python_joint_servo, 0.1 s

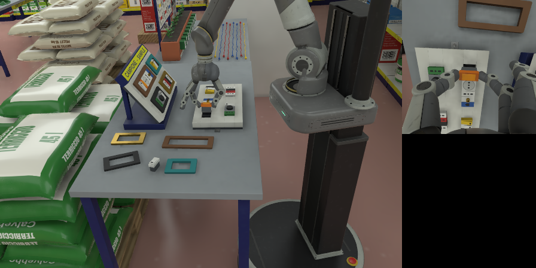R joints 37 17 -1 131 2 40 -44, 384 -213 99, 5 11 -99, 97 -25 2, 39, tips 0 -32 175, 30 96 176, 0 30 178, -30 97 176. Torso joints 821. Base. Camera 567 1040 773, -10 -83 -55, -98 16 -7
arm.servo_j([0.648, 0.297, -0.020, 2.285, 0.042, 0.694, -0.775])
arm.gripper.move(0.039)
arm.move_thumb(0.000, -0.032, 0.175)
arm.move_index(0.030, 0.096, 0.176)
arm.move_middle(0.000, 0.030, 0.178)
arm.move_ring(-0.030, 0.097, 0.176)
torso.move(0.821)
base.move(0.000, 0.000, 0.000)

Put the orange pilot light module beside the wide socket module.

arm.servo_j([0.675, 0.350, -0.024, 2.261, 0.059, 0.657, -0.807])
arm.gripper.move(0.024)
arm.move_thumb(0.000, -0.018, 0.171)
arm.move_index(0.030, 0.094, 0.176)
arm.move_middle(0.000, 0.006, 0.170)
arm.move_ring(-0.030, 0.095, 0.177)
